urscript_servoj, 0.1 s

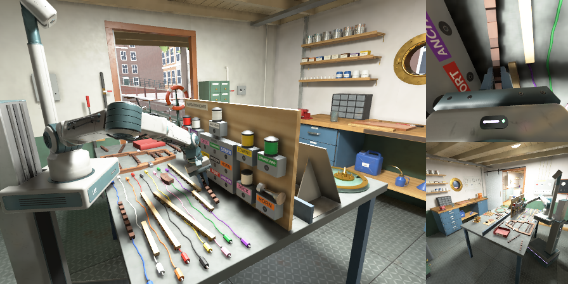R joints 40 74 68 109 84 -54 -35, 603 81 895, 28 9 -96, -92 -27 -29, 15. Torso joints 611. Base. Camera 590 -873 1348, 6 97 -25, 100 -7 -2
servoj([0.6946, 1.2964, 1.1937, 1.8959, 1.4676, -0.9424, -0.6054])
rq_move(219)
set_torso([0.611])
set_base([0.000, 0.000, 0.0000])

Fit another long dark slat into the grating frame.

servoj([0.7099, 1.2710, 1.2309, 1.9193, 1.4971, -0.9667, -0.6076])
rq_move(255)
set_torso([0.610])
set_base([0.000, 0.000, 0.0002])
